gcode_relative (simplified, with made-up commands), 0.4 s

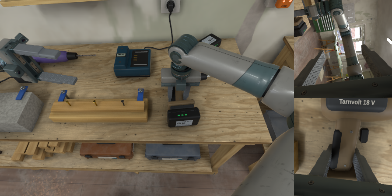R 592 -339 32, 0 1 -100, -5 -100 -1, 46. L 533 -11 308, -26 -97 0, 0 0 100, 90. Camera 203 -264 635, 56 7 -83, 0 -100 -8

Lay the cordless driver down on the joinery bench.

T1 G91 G1 X-0.1 Y-0.2 Z-4.6 A0.0 B0.0 C0.0 S36.0
T2 G91 G1 X-0.2 Y0.3 Z0.1
